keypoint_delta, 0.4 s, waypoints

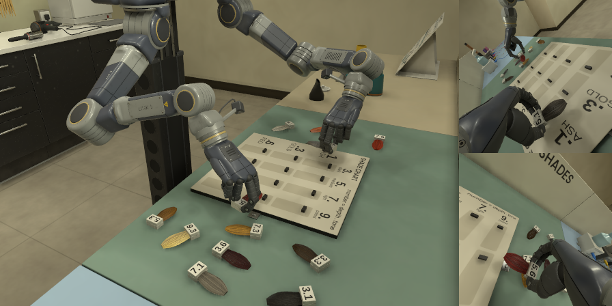R 15 454 617, 0 100 -1, 71 0 -71, 27, tips 15 26 124, 24 68 125, 7 68 125, -10 42 56, -22 42 51. L 278 454 869, 0 100 1, 68 0 74, 27, tips 16 -25 124, 23 -67 125, 6 -66 126, -10 -43 56, -22 -41 51. Base. Camera 524, -1 48 88, 100 2 0

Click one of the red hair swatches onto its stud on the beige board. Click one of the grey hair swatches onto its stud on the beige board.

R558500606504501473501501533t502520494i499490497m499489496r500500500l501499500 L471503437488501491517501506t502481494i499509498m500512496r500500500l500500500
